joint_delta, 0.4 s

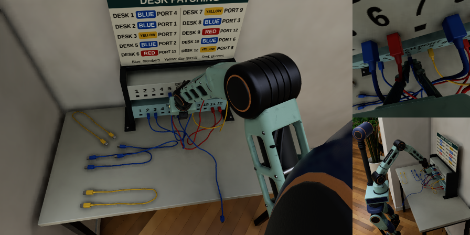R joints -26 40 -2 99 -21 16 35, 617 236 98, 44 7 -90, 15 -99 -1, 13. Torso joints 402. Base. Camera -2 252 820, 64 -1 -77, 1 -100 2

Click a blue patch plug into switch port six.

R500501500497500498500487
